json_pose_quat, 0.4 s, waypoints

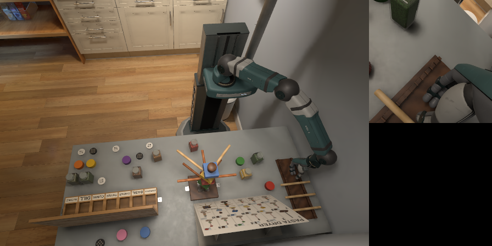R 611 318 53, 52 -3 -85, -85 -7 -52, 18, tips 15 30 124, 21 63 125, 4 64 125. Base. Camera 843 -357 1115, -50 9 -86, 12 99 3
{"arm": {"position": [0.611, 0.318, 0.053], "rotation": [0.174, -0.701, 0.660, -0.206], "gripper": 0.018, "thumb": [0.015, 0.030, 0.124], "index": [0.021, 0.063, 0.125], "middle": [0.004, 0.064, 0.125]}, "base": [0.000, 0.000, 0.000]}

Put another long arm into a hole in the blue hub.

{"arm": {"position": [0.644, 0.331, 0.028], "rotation": [0.184, -0.683, 0.673, -0.217], "thumb": [0.016, 0.030, 0.124], "index": [0.021, 0.064, 0.125]}}
